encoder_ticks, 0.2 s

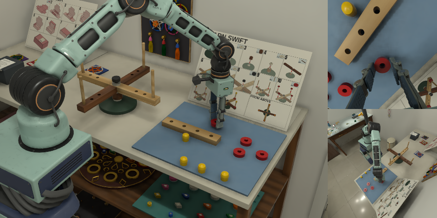R joints 13 57 -28 76 29 53 -8, 556 -297 824, 1 -1 -100, 63 78 0, 39. Torso joints 341. Base. Camera -554 -721 1610, 73 43 -54, 50 -86 0
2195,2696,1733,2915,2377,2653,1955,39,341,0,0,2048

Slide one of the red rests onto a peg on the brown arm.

2148,2661,1722,2926,2363,2679,2000,34,341,0,0,2048
